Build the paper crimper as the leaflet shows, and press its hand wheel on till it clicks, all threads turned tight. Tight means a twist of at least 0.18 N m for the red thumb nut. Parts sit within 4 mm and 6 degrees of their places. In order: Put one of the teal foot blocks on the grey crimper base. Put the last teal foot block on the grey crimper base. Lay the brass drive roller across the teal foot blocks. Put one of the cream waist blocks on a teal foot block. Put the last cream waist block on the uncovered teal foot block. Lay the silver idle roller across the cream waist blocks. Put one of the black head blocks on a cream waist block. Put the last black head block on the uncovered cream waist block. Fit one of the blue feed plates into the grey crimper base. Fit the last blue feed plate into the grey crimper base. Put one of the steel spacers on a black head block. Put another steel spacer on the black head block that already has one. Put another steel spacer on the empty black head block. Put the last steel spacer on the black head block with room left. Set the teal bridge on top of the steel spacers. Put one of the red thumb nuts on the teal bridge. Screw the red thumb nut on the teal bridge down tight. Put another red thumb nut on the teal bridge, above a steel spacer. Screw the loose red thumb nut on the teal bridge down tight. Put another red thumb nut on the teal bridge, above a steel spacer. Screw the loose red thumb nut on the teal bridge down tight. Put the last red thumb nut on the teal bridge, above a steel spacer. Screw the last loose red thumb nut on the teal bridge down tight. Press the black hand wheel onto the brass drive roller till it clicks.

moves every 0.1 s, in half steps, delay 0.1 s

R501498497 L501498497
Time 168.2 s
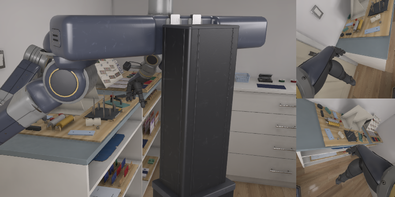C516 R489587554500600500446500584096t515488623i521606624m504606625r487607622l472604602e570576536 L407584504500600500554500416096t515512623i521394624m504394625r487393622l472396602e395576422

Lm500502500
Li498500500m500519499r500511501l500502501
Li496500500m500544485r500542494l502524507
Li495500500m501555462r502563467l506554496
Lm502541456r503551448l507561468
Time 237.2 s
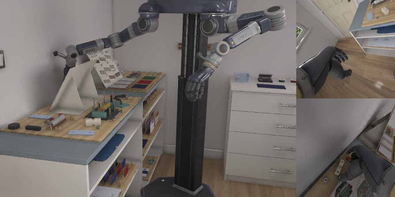C516 R364610744475596488492510599059t515496624i516597625m506544574r490540566l479539559e447541759 L553587574500600500585500553037t515479624i522427625m504427625r487427621l472425610e644503606

Re477438499
R503498501e474438491
Re474440485
Re478442482
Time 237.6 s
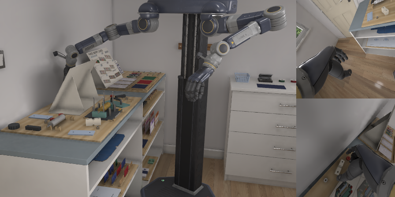C516 R364610744475596488492511599059t515496624i516597625m506544574r490540566l479539559e442527758 L553587574500600500585500553037t515479624i522427625m504427625r487427621l472425610e644503606

Re478444477
Re476444470
Re480456470 Le497500499
hold
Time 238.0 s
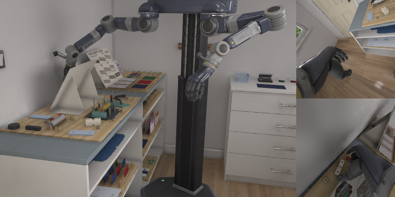C516 R364610744475596488492511599059t515496624i516597625m506544574r490540566l479539559e437515753 L553588574500600500585500553037t515479624i522427625m504427625r487427621l472425610e644503606

hold
hold
hold
R503510501
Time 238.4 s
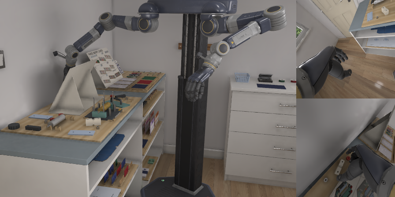C516 R364610744475596488492511599059t515496624i516597625m506544574r490540566l479539559e436512752 L553587574500600500585500553037t515479624i522427625m504427625r487427621l472425610e644502606

R503522501e500526500
R503538501e503548503
R503550501e508564504
R505558503e511574503
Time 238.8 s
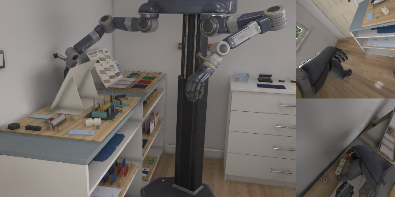C516 R364613744475596488492511599059t515496624i516597625m506544574r490540566l479539559e436518752 L553588574500600500585500553037t515479624i522427625m504427625r487427621l472425610e644502606

R505556503501502502500e509562495
R503548503
R502538499t500506500i500493500
R502524499t500507500
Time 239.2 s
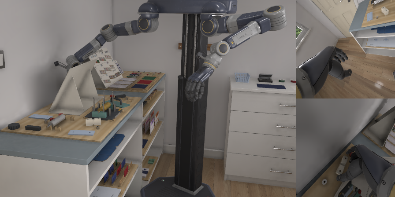C516 R364626745475596488493511599059t515496624i516597625m506544574r490540566l479539559e438531751 L553587574500600500585500553037t515479624i522427625m504427625r487427621l472425610e644503606

R502512499t500507500i500493500
Rt500502500
R503500501500500500500t500512501i500487501m500500498r500500499l500500499
Rt500523500i501476500m500500497r500500497l500500497
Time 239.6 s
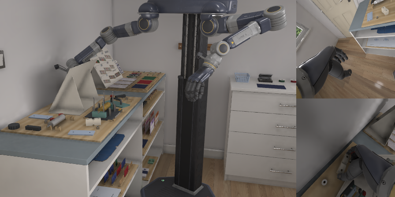C516 R364631744475596488493510599050t516502624i516591625m506544574r490540566l479539559e438534749 L553587574500600500585500553037t515479624i522427625m504427625r487427621l472425610e644503606

Rt500527499i501473499m500500497l501500497
R502498499t501528498i502473498m500500497r500500497
R502494499t502533497i502468496m500500497r500500497l501501497
R504484499t503535496i503466495m500500497
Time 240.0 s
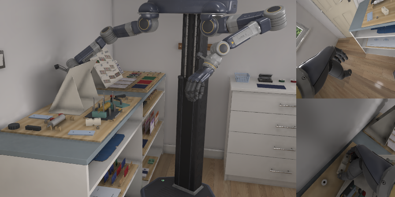C516 R365630744475596488493510599048t515503624i515589626m506544571r490540563l479539557e438534749 L553588574500600500585500553037t515479624i522427625m504427625r487427621l472425610e644503606

R508460498m500500497r500500497
R513438494t502534496m500500497r500501497l500500498e503452524
R519422488e504440526
R526412482500498500500t502532496i501468495m500500497r500501498l500501498e509434529
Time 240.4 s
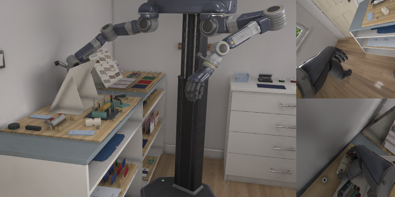C516 R366623743475596488493510599047t515504625i516589626m506544567r490540559l479540554e438528753 L553587574500600500585500553037t515479624i522427625m504427625r487427621l472425610e644502606

R531406472500496500500e513432527
R534406460499492498500t503530497i501469496m500501497r500501498e513434521 Le499498498
R538406448499488498500t502529498i502471497l500501499e513432515
R542406441500486500500t502526498i502474498r499501499e511436507
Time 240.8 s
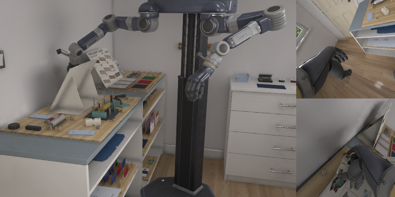C516 R372603737475596487489510599047t515504624i515589625m506544564r490541557l479541552e441513759 L553587574500600500585500553037t515479624i522427625m504427625r487427621l472425610e644502606

R545404436500484500500t501524498i502476498r499501499e511436503
R544404434499482498500t501523499i502477499e513438500
R544406434499482498500r500501499e511444496
R546406433500482500500t501522499i502478499e512470505
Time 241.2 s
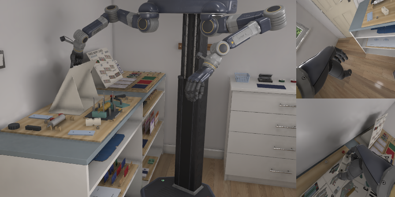C516 R381582723477596485478510597048t516504624i515589625m506545563r490542556l478542551e443499760 L553588574500600500585500553037t515479624i522427625m504427625r487427621l472425610e644502606

R546404433498482501500t501523499i502477498e507504508
R545406436497482499500t501525499i502474498e501510504
R545414436499480498500e494502495
R548426433500474500500i502475498e485514486
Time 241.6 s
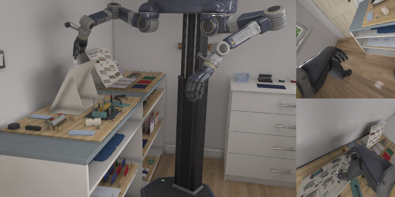C516 R391562709479596482465510593048t515503624i515589625m506545563r490543556l478542551e445496761 L553588574500600500585500553037t515479624i522427625m504427625r487427621l472425610e644502606

R556456430500460500500t501526498i502474498
R562490430499446498500t501528498i502472497
R570518428497434499500t501529498i502471497e499516504
R574538427497426499500e500520506
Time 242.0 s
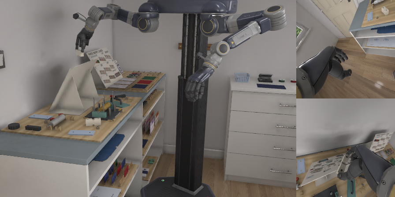C516 R403552693485596477440510579048t515504624i515589626m506545563r490543556l478542551e443498759 L553588574500600500585500553037t515479624i522427625m504427625r487427621l472425610e644502606

R576546428500424500500i502472497e495526504
R576548428500422500500e492528496
R576548426497422499500e491532492
R576546426497424499500e486530490
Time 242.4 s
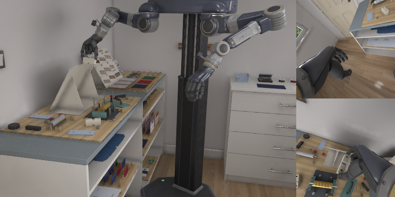C516 R420562677500596473406510534048t515504624i516589626m506545563r490543556l478542551e442503760 L553587574500600500585500553037t515479624i522427625m504427625r487427621l472425610e644502606

R569542433498436501500
R561536441498450501500
R544526459499468498500
R526514477499484498500
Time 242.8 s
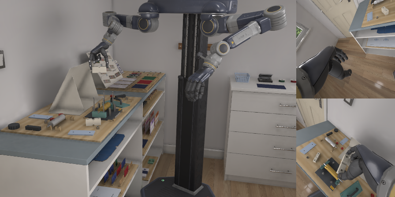C516 R435571662513596476402510485048t515504624i516589626m506545563r490543556l478542551e438509755 L553588574500600500585500553037t515479624i522427625m504427625r487427621l472425610e644502606

R512506490
hold
hold
hold
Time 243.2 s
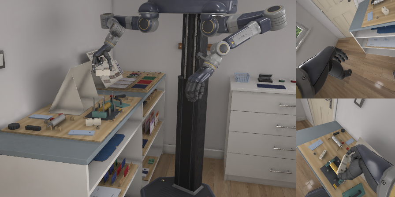C516 R439573658516596477403511478048t515504624i516589626m506545563r490543556l478542551e436511752 L553588574500600500585500553037t515479624i522427625m504427625r487427621l472425610e644502606

R501498502
Rt503529498i501471497
B500501498
B501503492
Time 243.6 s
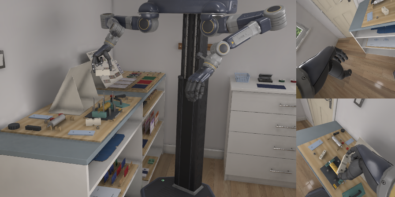C516 R439573658516596477403511479048t515504625i515589625m506545563r490543556l478542551e436511752 L553588574500600500585500553037t515479624i522427625m504427625r487427621l472425610e644502606

B503506483
B505509474
B507513466
B509516458
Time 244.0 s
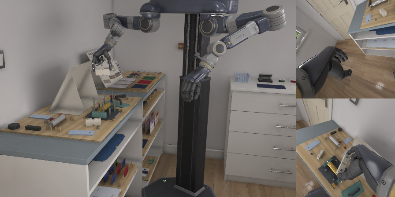C516 R438573663514596476402511485048t516504625i514589625m506545563r490543556l478542551e440511755 L547587572500600500588500548037t515479624i522427625m504427625r487427621l472425610e641502599

B510518450
Rt501529497 B511520443
B512522437
B514524432
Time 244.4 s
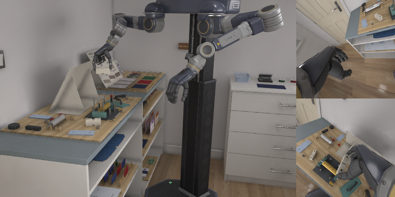C516 R438573672510596474401511501048t516504625i514589625m506545563r490543556l478542551e453511763 L531588565500600500594500533037t515479624i522427625m504427625r487427621l472425610e628502579

B515526428
Rt500527498i503472497 B515527424
Rt500526498i503473498 B516528421
Rt499525498i502475498 B517529420
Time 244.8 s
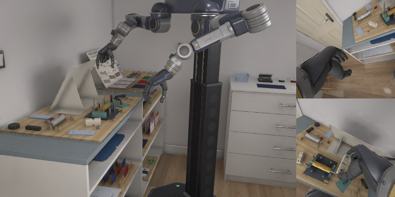C516 R439573685505596472403511520048t516504624i515589625m506545563r490543556l478542551e474511771 L510588561500600500599500514037t515479624i522427625m504427625r487427621l472425610e605502554

B517529419
B516528420
Rt502524499i502476498 B516527421
B516527424
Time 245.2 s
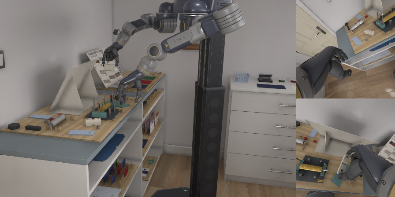C516 R445573701497596472412511546048t514504624i515589625m506545563r490543556l478542551e500511775 L479588563500600500599500486037t515479624i522427625m504427625r487427621l472425610e573502531

Rt502523499 B515526427
Rt502524499 B514524432
B512522437
B511521443
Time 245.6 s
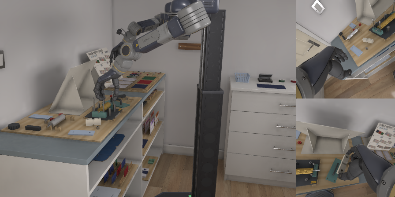C516 R452573711492596473422511562048t514503624i516589625m506545563r490543556l478542551e523511772 L459588569500600500594500467037t515479624i522427625m504427625r487427621l472425610e540502519

B510519449
Rt502526498i501475498 B509516457
B507512465
B505509473
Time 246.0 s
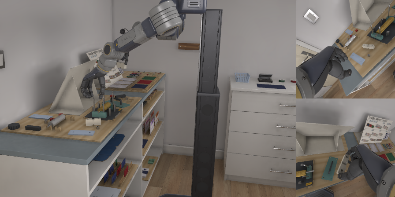C516 R460573719487596475434511575048t514503624i515589625m506545563r490543556l478542551e539511768 L442588578500600500587500451037t515479624i522427625m504427625r487427621l472425610e516502515

B503506482
Rt502524499i501476498 B501503491
hold
hold
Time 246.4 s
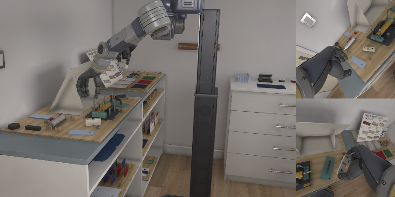C516 R462573721486596475438511578048t515503624i514589625m506545563r490543556l478542551e545511765 L438588581500600500585500447037t515479624i522427625m504427625r487427621l472425610e507502514

Ri502477499
hold
hold
Rt501526498i502474498
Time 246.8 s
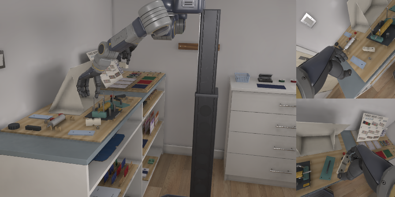C516 R463573721486596475438511577048t515504624i514589625m506545563r490543556l478542551e545511765 L438588581500600500585500447037t515479624i522427625m504427625r487427621l472425610e507502514

Rt501528498i503471497
Rt501529498i503470497
Ri503471497
hold
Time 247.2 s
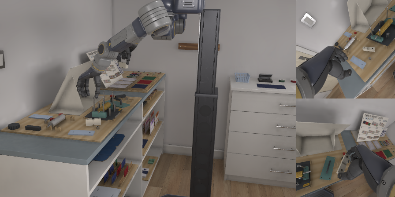C516 R463573721486596475438511577048t515504624i515589626m506545563r490543556l478542551e545511765 L438588581500600500585500447037t515479624i522427625m504427625r487427621l472425610e507502514

R502502499 L502502499
R502512499e498514501 L502512499e498514501
R502526499t502530497i502470496e498528501 L502526499e498528501
R502536499i502469496e498538501 L502538499e498540501
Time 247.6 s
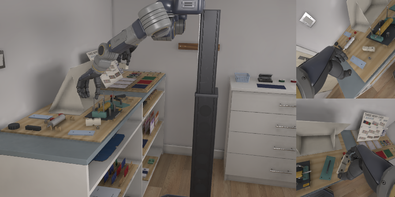C516 R463575721486596475438511577048t515504625i515589626m506545563r490543556l478542551e545513765 L438590581500600500585500447037t515479624i522427625m504427625r487427621l472425610e507504514

R502546499e498544501 L502546499e500548500
R502550499t502529497i502471496e500548500 L502548499e500550500
R502546499e500546500 L502546499e498548501
R503544501t502528498i501472497e500546500 L503544501e498546501
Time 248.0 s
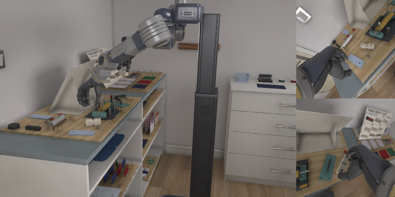C516 R462586721486596475438511577048t515504624i515589625m506545563r490543556l478542551e545522765 L438600581500600500585500447037t515479624i522427625m504427625r487427621l472425610e507514514

R503542501e500544500 L503542501e498544501
R502542499t502524499i501476499e500544500 L503542501e498544501
R502542499t502523499i502477499e498544501 L502544499e498546501
R502544499e500544500 L502544499e498546501
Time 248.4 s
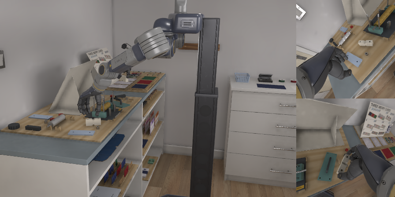C516 R462594721486596475438511577048t515504624i514589625m506545563r490543556l478542551e545532765 L438609581500600500585500448037t515479624i522427625m504427625r487427621l472425610e507524514

R504542499t501525498i502475498e500544500 L502542499e498542501
R504540499i503474498e500542500 L502540499e498542501
R502536499t501526498i503473498e500538500 L502536499e498538501
R502534499t501525498i502474498e498536501 L502534499e500536500
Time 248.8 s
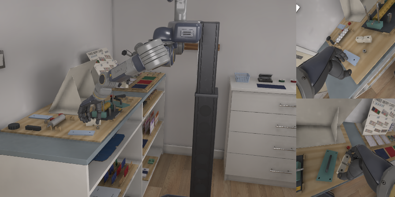C516 R463605721486596475438511577048t515504624i515589625m506545563r490543556l478542551e545542765 L438620581500600500585500447037t515479624i522427625m504427625r487427621l472425610e507533514

R502528499e500532500 L502528499e501528502
R502516499e500522500 L502516499
Re500508500
R503498501e500498500 Le498500501
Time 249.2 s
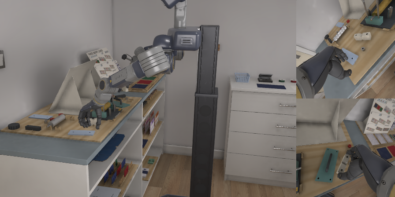C516 R463610721486596475438511577048t515504624i515589625m506545563r490543556l478542551e545549765 L438625581500600500585500447037t515479624i522427625m504427625r487427621l472425610e507539514

Rt501524499i502475498
hold
hold
R496492489500494500500
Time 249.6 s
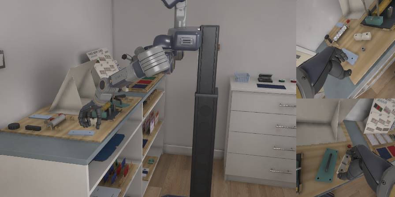C516 R463610721486596475438511577048t515504624i515589625m506545563r490543556l478542551e545548765 L438624581500600500585500447037t515479624i522427625m504427625r487427621l472425610e507539514

R489482472500486500500
R477468446500474500500t501526498i502474498
R466456423500462500500e433476500
R458452406500454500500e414470491
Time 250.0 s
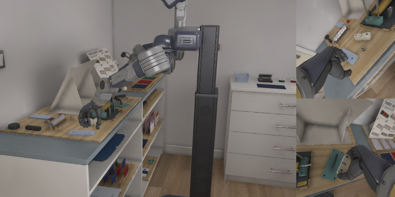C516 R459605713490596474427511567048t515504624i515589625m506545563r490543556l478542551e539547765 L438624581500600500585500447037t515479624i522427625m504427625r487427621l472425610e507539514

R455454395500452500500e401476485
R455466395501452502500e401486478
R457480402499454503500e410496472
R464498419498462501500e428504476
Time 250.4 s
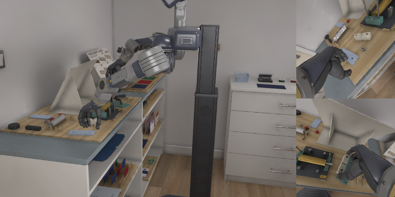C516 R449597690500596473408511537048t515504624i515589625m506545563r490543556l478542551e518541762 L438625581500600500585500447037t515479624i522427625m504427625r487427621l472425610e507539514

R475508439498470501500
R487510464501482502500
R495508483501492502500
hold
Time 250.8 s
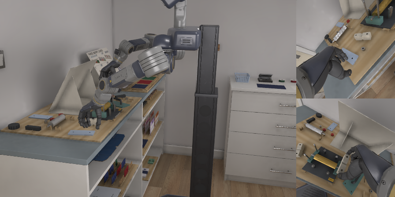C516 R444598679505596473402511519048t515504624i515589625m506545563r490543556l478542551e506543757 L438625581500600500585500447037t515479624i522427625m504427625r487427621l472425610e507539514

R502500499498500501500
R503500501
hold
hold
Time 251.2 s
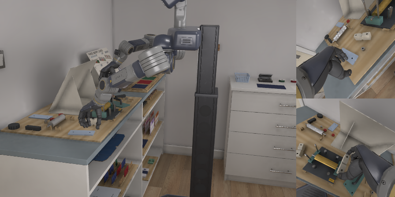C516 R443599678505596473402510518048t515504624i515589625m506545563r490543556l478542551e505544757 L438625581500600500585500447037t515479624i522427625m504427625r487427621l472425610e507539514

hold
R504498501
R505498503
hold
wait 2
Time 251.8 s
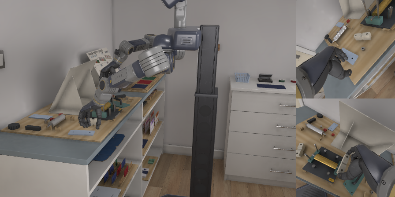C516 R444599678505596472402510518048t515504624i515589625m506545563r490543556l478542551e505544757 L438625581500600500585500447037t515479624i522427625m504427625r487427621l472425610e507539514

R502500499
R500502500
R500506500
R503508501
R503510501
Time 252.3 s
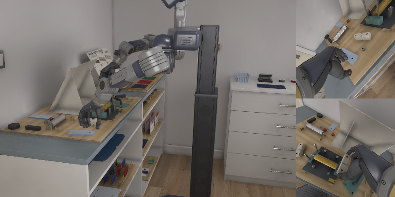C516 R443600678505596472402510518048t515504624i515589625m506545563r490543556l478542551e505544757 L438625581500600500585500447037t515479624i522427625m504427625r487427621l472425610e507539514

R503510501
R502510499
R502510499
R502510499
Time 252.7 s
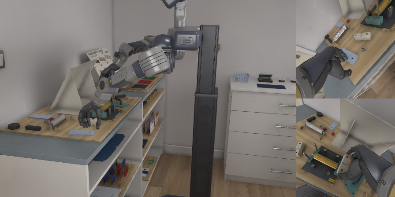C516 R443602678505596472402510518048t515504624i515589625m506545563r490543556l478542551e505546757 L438625581500600500585500447037t515479624i522427625m504427625r487427621l472425610e507539514

R503510501
R503506501
R503502501
hold
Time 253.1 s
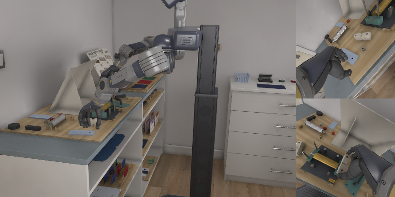C516 R443604678505596472402510518048t515504624i515589625m506545563r490543556l478542551e505547757 L438625581500600500585500447037t515479624i522427625m504427625r487427621l472425610e507539514

hold
hold
R503510501
R503526501e497510499
R502546499e493522498
